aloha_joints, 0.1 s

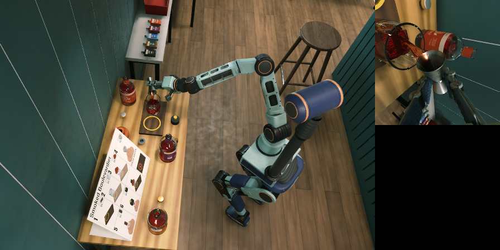R joints 22 36 62 101 75 -34 -29, 700 240 1009, 83 19 -53, 36 56 75, 26. Torso joints 225. Base. Camera -99 1011 2330, 31 -45 -84, -75 -65 7
[0.386, 0.626, 1.085, 1.769, 1.315, -0.602, -0.501, 0.19, 0.225, 0.000, 0.000, 0.000]

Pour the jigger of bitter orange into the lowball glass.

[0.340, 0.606, 1.046, 1.745, 1.349, -0.590, -0.753, 0.00, 0.225, 0.000, 0.000, 0.000]
